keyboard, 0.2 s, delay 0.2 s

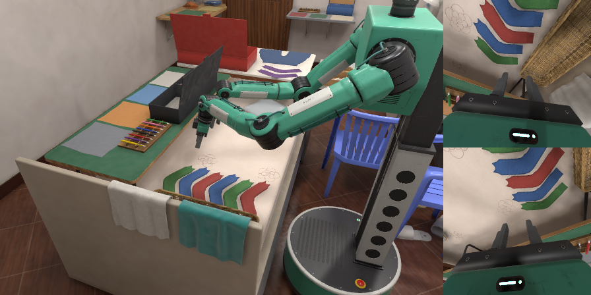R -32 800 1358, -21 96 17, -65 0 -76, 40. L -105 800 1190, -26 96 1, -2 1 -100, 40. Base. Camera 1150, 0 57 82, 100 0 0

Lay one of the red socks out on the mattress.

R> f18 L> f18
